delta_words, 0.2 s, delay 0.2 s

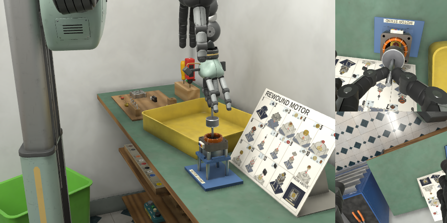R 57 179 937, 0 100 0, -7 0 100, 126, tips 0 -75 145, 23 74 147, 0 74 147, -23 74 147. L 131 457 1409, 4 99 -9, -35 10 93, 1, tips 0 9 145, 23 -79 145, 0 -9 146, -23 -78 145. Base. Camera 1528, -1 32 95, 100 3 0

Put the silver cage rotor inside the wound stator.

R right 0 L right 1 down 22 close 1t500478488i500500500m500537474r500500500 B500500500
